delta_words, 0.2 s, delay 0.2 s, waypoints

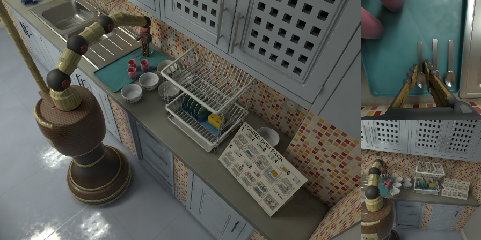R -271 1399 1768, -7 100 -6, -69 0 72, 20. Base. Camera 1424, 0 79 61, 100 0 0

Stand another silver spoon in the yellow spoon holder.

R left 1 down 4 near 1 tipaway 0 close 20 B500501500
